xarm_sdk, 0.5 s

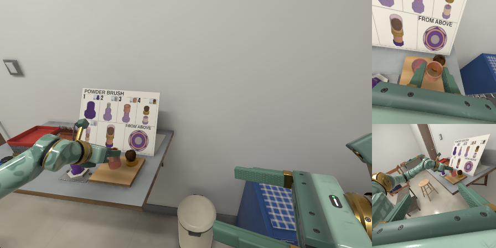R 343 13 1141, 12 97 -21, 98 -15 -14, 110. L 526 440 974, 80 2 -59, 3 -100 -1, 39. Base. Camera 177 30 1341, 83 29 -48, 33 -94 0
right.set_servo_cartesian([342.5, 12.9, 1140.6, -146.7, -75.2, 48.9])
right.set_gripper_position(850)
left.set_servo_cartesian([525.7, 440.2, 973.9, -179.5, -53.6, 1.1])
left.set_gripper_position(298)
base.move(0.0, 0.0, 0.0)

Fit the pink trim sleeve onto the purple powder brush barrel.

right.set_servo_cartesian([342.3, 13.2, 1140.6, -146.8, -75.2, 49.0])
left.set_servo_cartesian([502.0, 513.1, 975.7, -179.3, -53.4, 8.4])
left.set_gripper_position(280)
base.move(0.1, -0.1, 0.0)
